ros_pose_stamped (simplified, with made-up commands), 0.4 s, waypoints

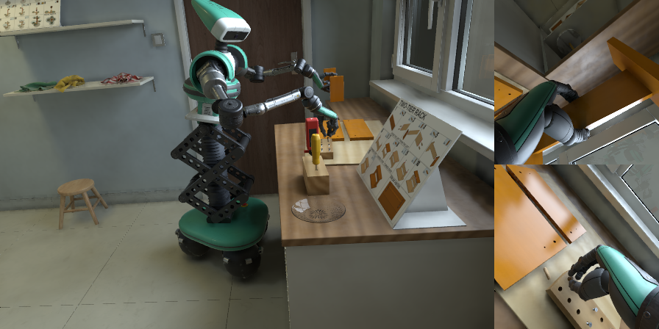R 566 -236 809, 0 0 -100, 94 33 0, 5, tips 14 37 124, 24 55 126, 6 57 125, -10 41 62, -21 39 58. L 635 338 944, 99 15 1, -1 -1 100, 54, tips 15 -12 124, 23 -80 125, 7 -81 125, -10 -43 56, -22 -42 51. Base. Camera 501 -1820 1291, -18 92 -36, 98 16 -9
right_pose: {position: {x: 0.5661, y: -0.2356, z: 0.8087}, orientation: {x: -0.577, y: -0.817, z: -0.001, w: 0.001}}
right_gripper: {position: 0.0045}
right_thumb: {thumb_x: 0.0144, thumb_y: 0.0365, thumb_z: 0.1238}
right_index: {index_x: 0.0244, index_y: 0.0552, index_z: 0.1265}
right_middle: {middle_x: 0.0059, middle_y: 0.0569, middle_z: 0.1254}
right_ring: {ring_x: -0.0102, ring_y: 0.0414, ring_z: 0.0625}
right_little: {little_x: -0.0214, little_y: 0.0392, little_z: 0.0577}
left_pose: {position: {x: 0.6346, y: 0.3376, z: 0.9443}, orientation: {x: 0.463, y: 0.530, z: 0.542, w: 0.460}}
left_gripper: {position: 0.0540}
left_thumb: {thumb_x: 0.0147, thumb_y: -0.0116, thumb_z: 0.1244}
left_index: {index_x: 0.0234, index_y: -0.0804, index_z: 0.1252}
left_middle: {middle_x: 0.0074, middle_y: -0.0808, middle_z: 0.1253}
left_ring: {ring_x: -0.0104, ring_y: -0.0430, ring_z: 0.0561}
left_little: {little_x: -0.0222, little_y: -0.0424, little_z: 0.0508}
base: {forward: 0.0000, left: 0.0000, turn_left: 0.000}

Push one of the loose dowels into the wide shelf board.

right_pose: {position: {x: 0.5655, y: -0.2357, z: 0.8132}, orientation: {x: -0.577, y: -0.817, z: -0.001, w: 0.002}}
right_gripper: {position: 0.0131}
right_thumb: {thumb_x: 0.0153, thumb_y: 0.0328, thumb_z: 0.1247}
right_index: {index_x: 0.0243, index_y: 0.0614, index_z: 0.1258}
right_middle: {middle_x: 0.0059, middle_y: 0.0602, middle_z: 0.1253}
right_ring: {ring_x: -0.0102, ring_y: 0.0412, ring_z: 0.0654}
right_little: {little_x: -0.0207, little_y: 0.0389, little_z: 0.0592}
left_pose: {position: {x: 0.6343, y: 0.3374, z: 0.9452}, orientation: {x: 0.463, y: 0.530, z: 0.542, w: 0.460}}
left_gripper: {position: 0.0390}
left_thumb: {thumb_x: 0.0170, thumb_y: -0.0407, thumb_z: 0.1192}
left_index: {index_x: 0.0218, index_y: -0.0635, index_z: 0.1223}
left_middle: {middle_x: 0.0069, middle_y: -0.0648, middle_z: 0.1213}
left_ring: {ring_x: -0.0107, ring_y: -0.0425, ring_z: 0.0559}
left_little: {little_x: -0.0217, little_y: -0.0419, little_z: 0.0511}
base: {forward: 0.0001, left: 0.0000, turn_left: 0.000}
